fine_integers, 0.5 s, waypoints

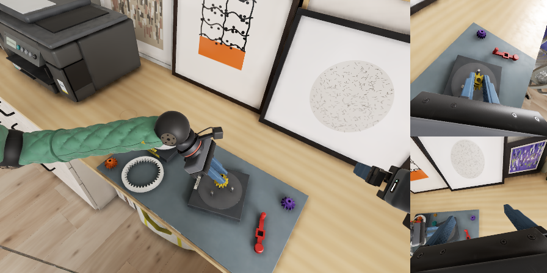R 663 -407 358, 70 25 -67, 28 -96 -6, 110. L 624 -93 101, 32 -58 -75, -88 -48 0, 19. Camera 294 -309 685, 52 44 -73, 68 -74 3
66286,-40681,35820,-26995,-3547,-11837,11000,62360,-9264,10077,22783,-13526,8532,1882

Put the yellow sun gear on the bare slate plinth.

66339,-40644,35847,-26999,-3551,-11856,11000,62358,-9251,8530,22785,-13532,8536,1047
